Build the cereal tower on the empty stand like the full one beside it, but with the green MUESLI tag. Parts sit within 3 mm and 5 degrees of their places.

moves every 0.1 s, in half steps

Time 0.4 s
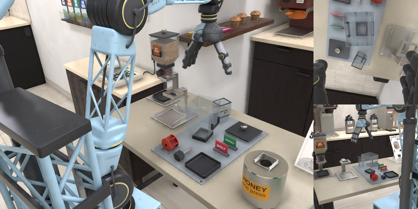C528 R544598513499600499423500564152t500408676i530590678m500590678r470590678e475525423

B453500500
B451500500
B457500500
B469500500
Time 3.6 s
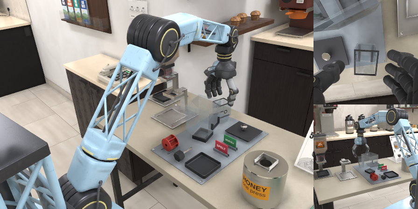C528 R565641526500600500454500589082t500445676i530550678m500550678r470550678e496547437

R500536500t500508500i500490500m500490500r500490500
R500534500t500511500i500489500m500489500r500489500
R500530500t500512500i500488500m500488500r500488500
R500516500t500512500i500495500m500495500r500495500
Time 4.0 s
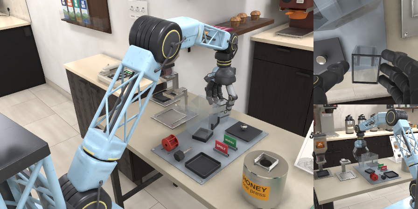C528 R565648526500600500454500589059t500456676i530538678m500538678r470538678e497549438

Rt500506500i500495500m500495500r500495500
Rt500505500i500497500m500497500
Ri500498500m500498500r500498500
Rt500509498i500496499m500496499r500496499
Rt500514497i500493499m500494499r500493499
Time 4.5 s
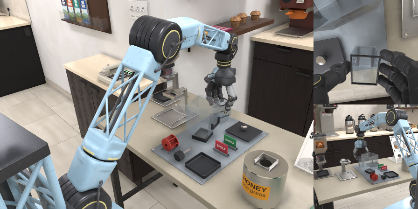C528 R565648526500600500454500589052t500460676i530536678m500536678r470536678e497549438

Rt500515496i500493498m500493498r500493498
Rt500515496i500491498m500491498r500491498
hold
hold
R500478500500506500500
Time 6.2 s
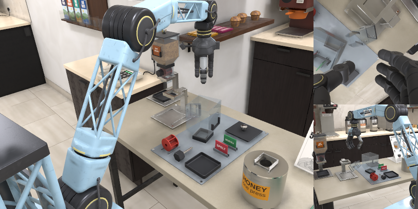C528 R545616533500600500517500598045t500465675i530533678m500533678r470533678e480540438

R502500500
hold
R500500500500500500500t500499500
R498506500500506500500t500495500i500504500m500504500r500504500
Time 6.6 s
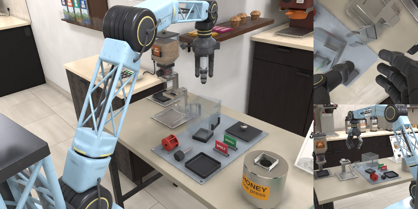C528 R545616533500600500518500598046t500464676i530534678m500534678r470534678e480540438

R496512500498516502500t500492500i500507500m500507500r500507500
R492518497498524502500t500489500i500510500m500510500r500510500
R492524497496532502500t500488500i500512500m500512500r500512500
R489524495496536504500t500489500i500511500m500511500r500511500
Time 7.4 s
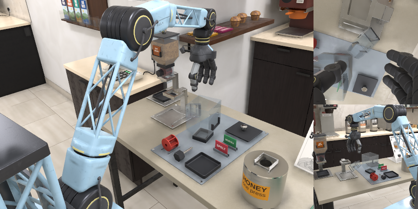C528 R540624531495600497560506580079t500448676i530550678m500550678r470550678e478540440

R489518495497538506500
R492520497497538506500
R494522497497538506500
R494524497497536506500
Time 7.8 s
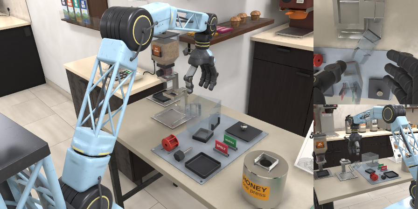C528 R539628530490599497579510561079t500448676i530550678m500550678r470550678e478541441

R494524499499536506500
R496526500500538504500
R496526500500538504500
R496526500499538506500
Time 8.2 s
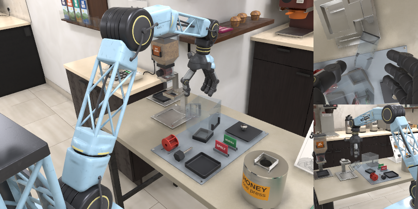C528 R537633530487599499592513537079t500448676i530550678m500550678r470550678e478541442

R496528500501538506500
R496526500501536506500
R496524500502532504500
R498518500500522502500
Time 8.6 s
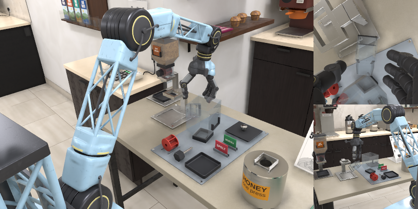C528 R537639530483598503598517514079t500448676i530550678m500550678r470550678e478541442

R498508498500510500500
hold
R500500500
hold
R498510502
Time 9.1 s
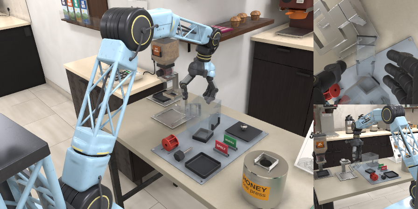C528 R537639530483599503598516512079t500448676i530550678m500550678r470550678e477541442

R494524501500500498500
R492536501
R492536501502500498500
R494534501502500498500
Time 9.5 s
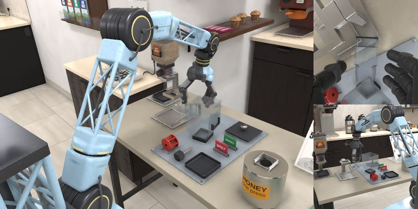C528 R535646530484599504598515512079t500448676i530550678m500550678r470550678e477542443

R494532501
R494530501
R496530502
R498520502
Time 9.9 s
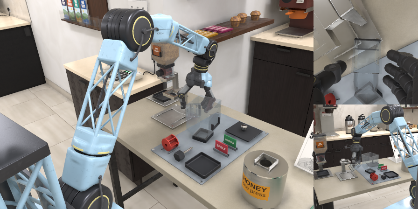C528 R534652531485599504598515512079t500448676i530550678m500550678r470550678e478542444

hold
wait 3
Rt500503500i500498500m500498500r500498500
Rt500506500i500494500m500494500r500494500
Rt500510500i500491500m500491500r500491500
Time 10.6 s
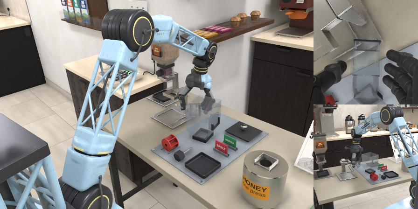C528 R534653531485599504598515512076t500450676i530549678m500549678r470549678e478542444

Rt500512500i500489500m500489500r500489500
Rt500512500i500488500m500488500r500488500
Rt500503500i500498500m500498500r500498500
Rt500506499i500497499m500497499r500497499
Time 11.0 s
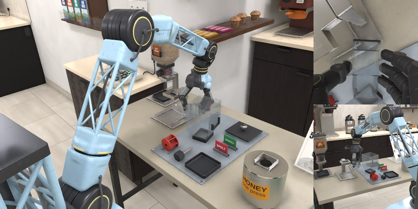C528 R534653531485599504598515512054t500460676i530537678m500538678r470537678e478542444

Rt500512498i500494499m500494499r500495499
Rt500520495i500489498m500489498r500490498
hold
Rt500518495i500488498m500487498r500491499
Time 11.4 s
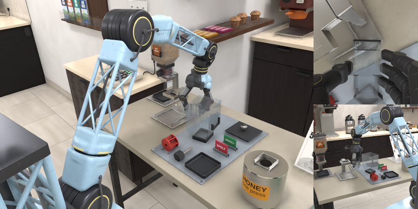C528 R534653531485599504598515512051t500464675i530537678m500538678r470534677e478542444

Rm500486498
hold
Rt500518495i500488498
hold
R502494502
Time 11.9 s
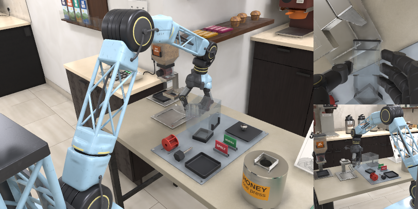C528 R534653531485599504598515512050t500464675i530537678m500537678r470534678e478542444

R509480511
R518464520
R527450529504496498500
R528436532506494499500
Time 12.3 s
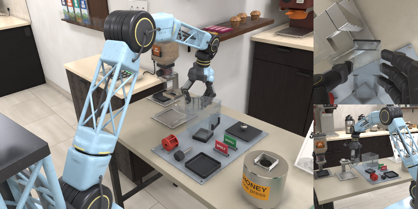C528 R538645536485599506598514514050t500464675i530537678m500537678r470534678e479544445

R528418532510492499500
R523406525512490499500
R507408507512488499500
R488416486512488499500
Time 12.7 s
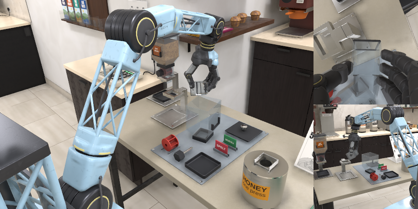C528 R541627539485598512597512522050t500464675i530537678m500537678r470534678e480543443

R464430465512488499500
R446440449512488499500
R429456437514488502500
R417472432516486502500
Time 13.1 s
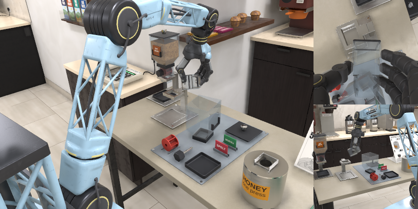C528 R529616529484597520595509531050t500464675i530537678m500537678r470534678e471533429

R412486431516484502500
R409496433514484504500
R409508437514484504500
R408520441516486504500
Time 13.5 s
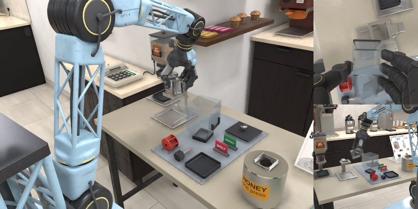C528 R510617515480593529590506543050t500464675i530537678m500537678r470534678e457525410

R405532448516486504500
R409544453513484506500
R416558460513484506500
R423570467513486506500
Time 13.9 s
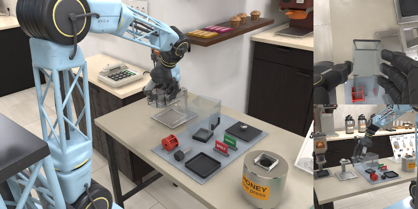C528 R492627506474589537585503552050t500464675i530537678m500537678r470533678e446522397

R434584476513486506500
R448594484511486505500
R463602488511488505500
R475600491509488505500
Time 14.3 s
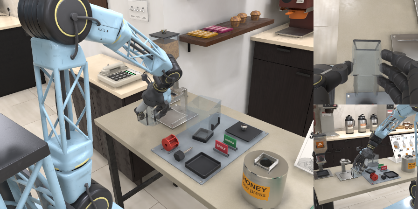C528 R482646503467585542580501560050t500464675i530537678m500537678r470533678e446522398

R487590494508490503500
R496570498506494503500
R498538498
hold
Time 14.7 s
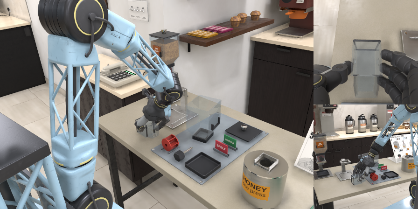C528 R480658503464582544577501563050t500464675i530537678m500537678r470533678e453524405

hold
R500498500500500500500
hold
R500500500
R500506500
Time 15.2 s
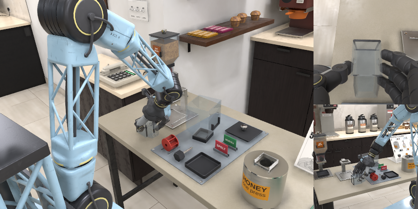C528 R480658503464582544577501563050t500464675i530537678m500537678r470533678e453524405

R500510500
R500510500
R500508498
R500510500502500500500
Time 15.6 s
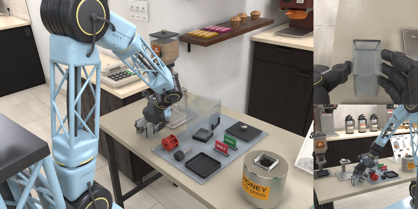C528 R480660503464582543577501563050t500464675i530537678m500537678r470533678e454524407

R500510500
R500510500
R500506500
R500500500
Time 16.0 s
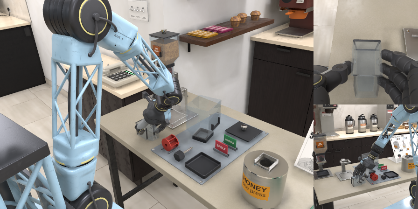C528 R480662503464582544577500563050t500464675i530537678m500537678r470533678e455524408

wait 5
Rt500516496i500489498m500488497
Rt500507499i500495499m500495499r500497499
Rt500499500i500501500m500500501r500501500
R500500500498500500500m500501500
R498500502493500493500i500501500m500501500r500501500
R495500505485500488500t500499500i500501500r500501500
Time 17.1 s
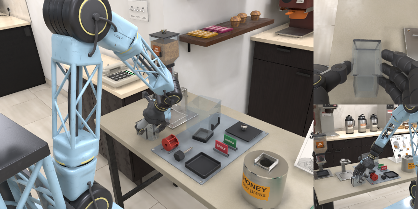C528 R480662503465583542577501563054t500462675i530538678m500539679r470535678e455524407

R493498507478500481500t500498500i500502500m500502500r500502500
R493498511473500477500t500494500i500506500m500506500r500507500
R491496511471498474500t500489500i500508500m500509499r500510500
R490498513471498474500t500489500i500509500m500509499r500512500
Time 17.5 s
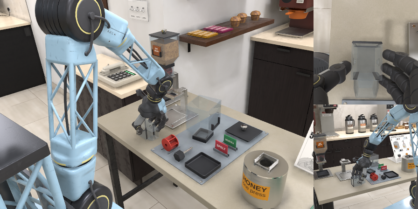C528 R479662504478594527577500564063t500457675i530543678m500544678r470540678e451524408

R490500513471498474500i500506500m500505499r500508500
R490500513471500474500i500503500m500502500
R491500511469500474500
R491500511469500474500
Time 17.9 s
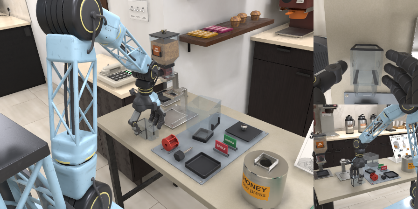C528 R478662506495600506577500564076t500450675i530548678m500549678r470548678e449525414

R491502511471498474500
R491502511471498474500
R493502509469498476500
R491502511469500476500
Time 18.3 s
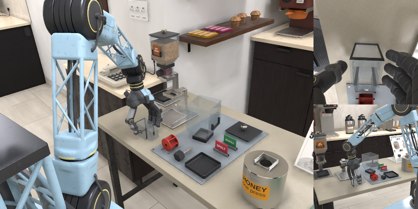C528 R477662508513598485576500565076t500450675i530548678m500549678r470548678e448528425

R491504509469500474500e500526570
R491504509469498474500e508528571
R493504509469498474500e512532572
R493504509471500474500e511536574
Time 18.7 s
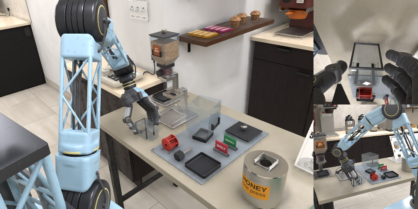C528 R476662509530589465576500565076t500449675i530548678m500549678r470548678e449533440

R491504509471500476500e511540574
R493504509473498477500e506540571
R493504507476498481500e505538561
R493504505482500486500e502532549
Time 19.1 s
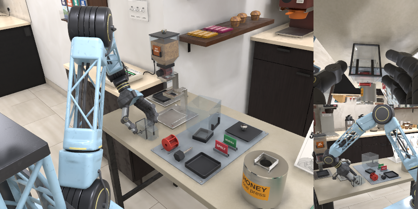C528 R474662511543575450576500565076t500449675i530548678m500549678r470548678e451541453

R498502502489500491500
hold
hold
hold
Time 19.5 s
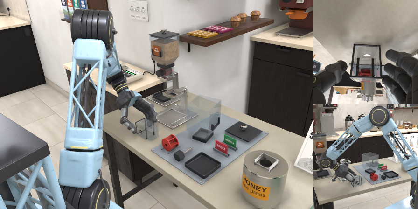C528 R474662511547571447576499565076t500449675i530548678m500549678r470548678e450543457

Rt500502500i500498500m500498500r500498500
Rt500505500i500495500m500495500r500495500
Rt500509500i500491500m500491500r500491500
Rt500511500i500489500m500489500r500489500
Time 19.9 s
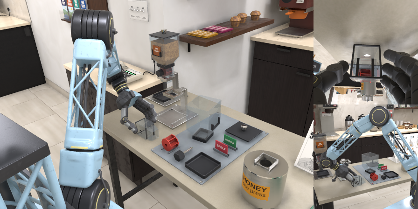C528 R474662511546571447576500565065t500455675i530543678m500543678r470542678e450543457

Rt500512500i500488500m500488500r500488500
Rt500501500i500499500m500499500r500499500
Rt500507499i500497499m500497499r500497499
Rt500514497i500494499m500495499r500494499
Rt500520495i500490498m500490498r500490498
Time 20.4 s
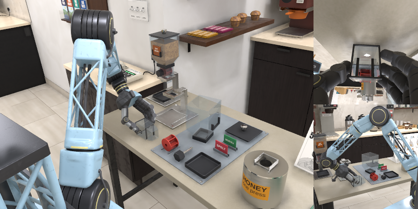C528 R474662511546571447576500565052t500461675i530537678m500537678r470537678e450543457

Ri500490498
Rt500519495i500488498m500489498r500488498
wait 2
R502480500504500504500
R502458500507500507500
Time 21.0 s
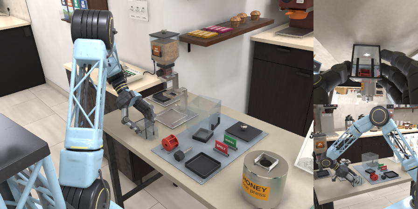C528 R474661511546572447576500565050t500462675i530536678m500536678r470536678e450543456

R508436501517500512500
R511430505522500519500
R519426508527500523500
R523430511529500526500
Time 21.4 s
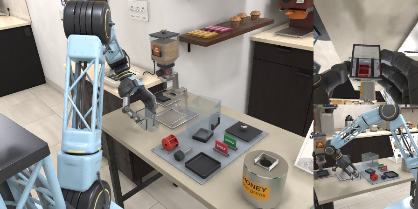C528 R476648512537583458576500566050t500462675i530536678m500536678r470536678e451534441

R525434513529500526500
R529436513529500524500
R530440516529500524500
R530444518529500524500
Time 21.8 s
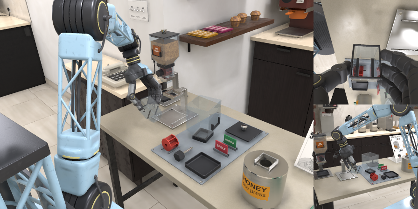C528 R481635516521595477575499566050t500462675i530536678m500536678r470536678e452528425

R534448518529500526500
R534450520529500526500
R536452520529500526500
R536456522529500526500
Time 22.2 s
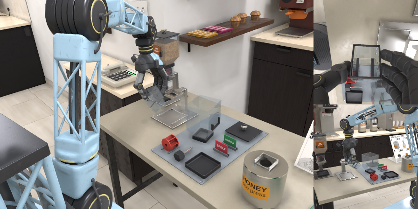C528 R487625520503600497575499566050t500462675i530536678m500536678r470536678e453526416

R538458523529500524500
R541460525529500524500
R541464525529500526500
R545468528529500526500
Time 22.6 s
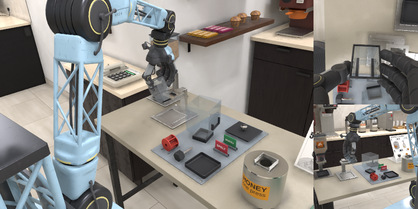C528 R495617526486597517575499566050t500462675i530536678m500536678r470536678e456525412

R547470532529500526500
R548474534529500526500
R550482536529500526500
R552490538529500526500
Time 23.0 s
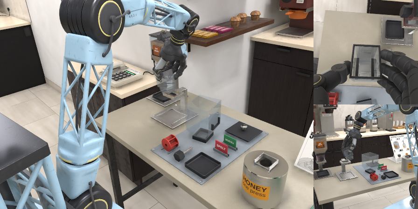C528 R504611533469588536575499566050t500462675i530536678m500536678r470536678e463527414

R552506540527500523500
R548520538525502523500
R533532526522502519500
R518538514516500514500
